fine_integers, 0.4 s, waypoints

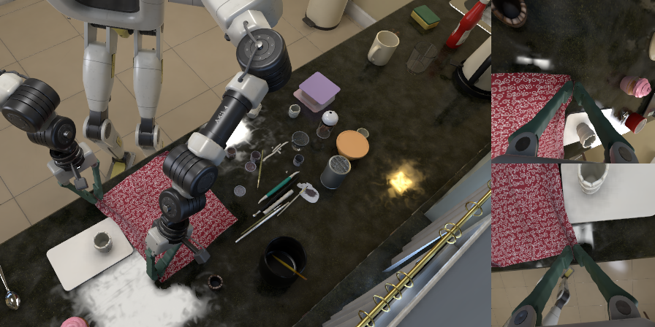R 586 98 31, 12 22 -97, 71 -70 -7, 1. L 765 291 31, 36 -22 -91, 63 -66 41, 1. Camera 1053 414 1065, -52 6 -85, -8 99 12
58597,9818,3107,-27401,-11406,-2953,143,76503,29106,3148,25566,10675,3618,111

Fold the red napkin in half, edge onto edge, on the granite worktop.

59026,9476,2507,-27587,-11525,-2956,15,76924,28772,2548,25493,10652,3730,12
